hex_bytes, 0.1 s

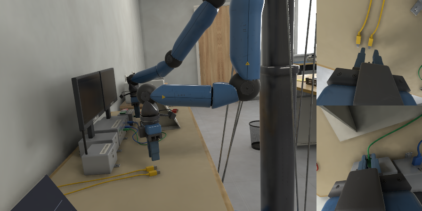R -161 366 1546, 2 100 -1, -4 0 -100, 16. L -48 355 859, 1 100 0, -29 0 96, 26. Base. Camera 411, -2 20 98, 100 9 0

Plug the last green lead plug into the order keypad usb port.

800800800800800800FFF800800800800800800BA2800800800
